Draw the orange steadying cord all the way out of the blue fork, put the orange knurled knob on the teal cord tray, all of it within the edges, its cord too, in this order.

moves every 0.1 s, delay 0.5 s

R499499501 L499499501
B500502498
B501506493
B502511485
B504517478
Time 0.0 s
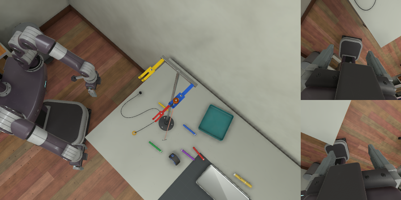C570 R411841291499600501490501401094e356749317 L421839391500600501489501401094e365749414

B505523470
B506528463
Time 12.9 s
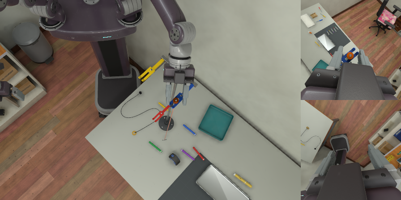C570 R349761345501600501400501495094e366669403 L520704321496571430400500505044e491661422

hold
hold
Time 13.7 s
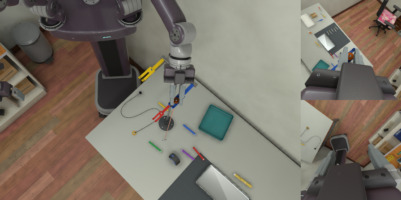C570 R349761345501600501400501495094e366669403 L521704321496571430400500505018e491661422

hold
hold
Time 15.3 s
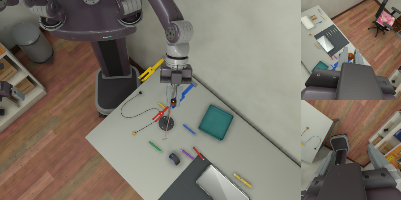C570 R349761345501600501400501495094e366669403 L517698317497570429400500505018e490661420

L505497492496491500500
L504498492497491499500
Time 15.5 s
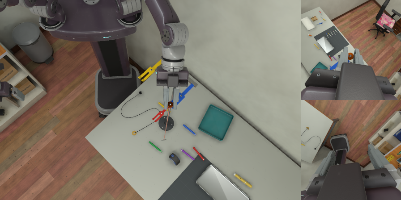C570 R349761344501600501400501495094e366669403 L515697315498569428400500503018e489661420

L504498493498491499500
L503499495498492500500
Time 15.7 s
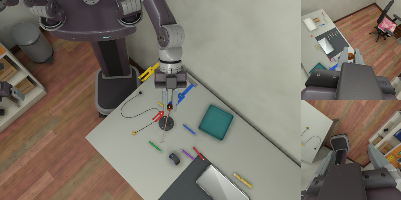C570 R349761345501600501400501495094e366669403 L514696312503567425400500496018e488661419

L505499498499493500500
L508498501499493500500
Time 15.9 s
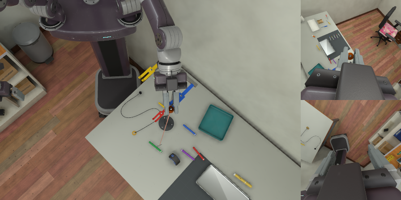C570 R349761345501600501400501495094e366669403 L516695310506565424400500491018e488662418

L515498504500493500500
L521499508500493499500
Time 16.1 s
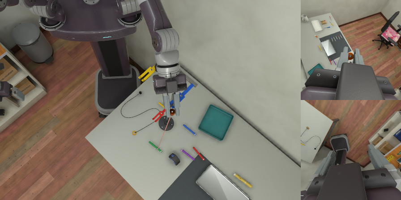C570 R349761345501600501400501495094e366669403 L517695307513563423401500483018e487662417

L529500514500493499500
L536500519500492500500
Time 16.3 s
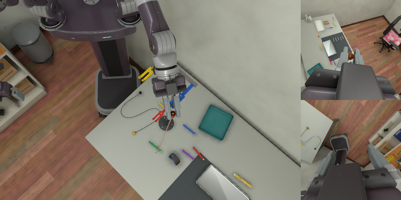C570 R349761344501600501400501495094e366669403 L517695306517562423402500478018e486663416

L541499523500491500500
L544499527500490500500
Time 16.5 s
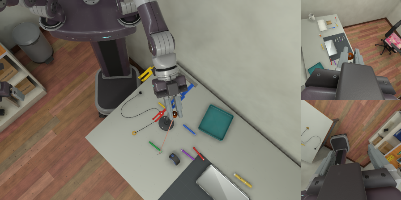C570 R349761345501600501400501495094e366669403 L520695306522561424404499472018e486663416

L545499529500490500500
L546499530500490500500
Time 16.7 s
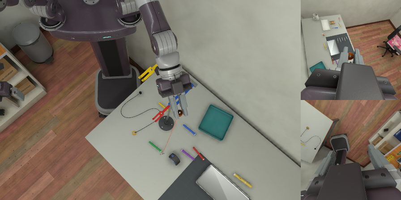C570 R349761345501600501400501495094e366669403 L525695308526561425405500467018e487663416

L545499531500489500500
L544499530501489500500
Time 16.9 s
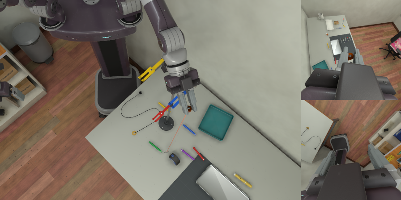C570 R349761345501600501400501495094e366669403 L531695311529561427407500463018e489662417

L544499530501490499500
L545500531500490499500
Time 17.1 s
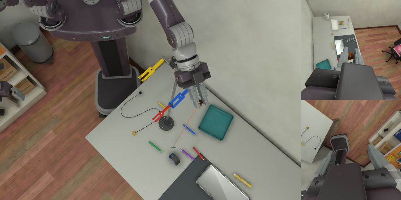C570 R349761345501600501400501495094e366669403 L543695317535561429411499455018e491662419

L544499530500489500500
L544498528500490500500
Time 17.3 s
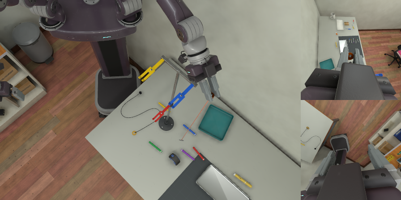C570 R349761345501600501400501495094e366669403 L553695324540561432414499449018e493662421

L542499526500491499500
L538500523500491499500
